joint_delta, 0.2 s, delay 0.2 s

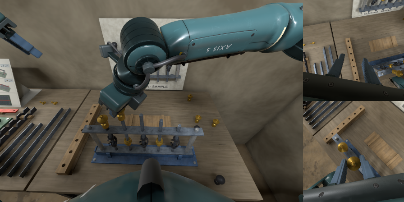R joints 111 14 -90 117 -90 66 48, 344 94 316, 25 39 -88, 85 -52 1, 32. L joints 123 69 -94 92 -77 91 -1, 487 375 424, 39 -18 -90, -45 -89 -1, 44. Torso joints 431. Base. Head 0 43. Camera 112 0 564, 73 0 -69, 0 -100 0

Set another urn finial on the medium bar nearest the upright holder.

R493500492505488494506469 B500500500
